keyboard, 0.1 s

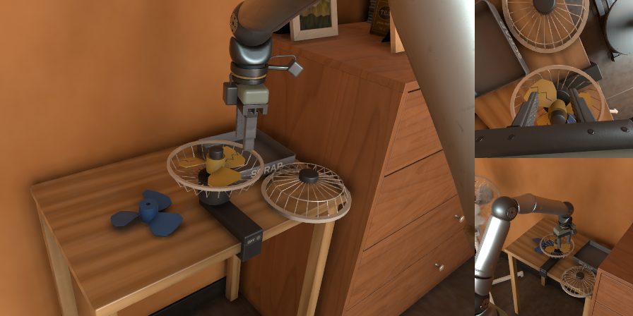R 35 359 720, 0 100 0, 25 0 -97, 48. Camera 521, 3 49 87, 100 -6 0

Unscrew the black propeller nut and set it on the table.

> a13 r2 s3 e12
